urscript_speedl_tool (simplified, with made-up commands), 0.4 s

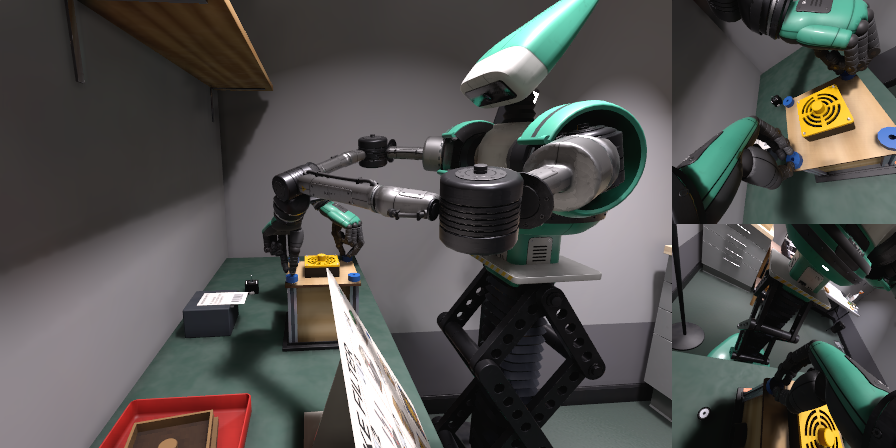R 30 263 903, 1 100 2, 95 -1 -32, 7, tips 15 34 124, 23 56 124, 6 56 124, -10 40 66, -21 39 60. L -100 255 750, 1 100 -1, 38 -1 -93, 8, tips 15 -36 124, 24 -58 125, 7 -59 126, -10 -40 66, -22 -39 59. Base. Camera 450, 0 21 98, 100 0 0

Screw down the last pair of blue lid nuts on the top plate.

right: speedl(in_tool([0.000, 0.002, 0.004, -0.01, -0.01, 1.81]), a=5)
right: rq_move(233)
right: set_thumb([0.000, 0.003, 0.001])
right: set_index([0.003, 0.006, 0.003])
right: set_middle([0.001, 0.005, 0.003])
right: set_ring([0.000, 0.000, 0.000])
right: set_little([0.000, 0.000, 0.000])
left: speedl(in_tool([0.001, 0.000, 0.002, 0.01, 0.00, -1.81]), a=5)
left: rq_move(233)
left: set_thumb([0.000, 0.000, 0.000])
left: set_index([0.000, 0.000, 0.000])
left: set_middle([0.000, 0.000, 0.000])
left: set_ring([0.000, 0.000, 0.000])
left: set_little([0.000, 0.000, 0.000])
set_base([0.000, 0.000, 0.000])
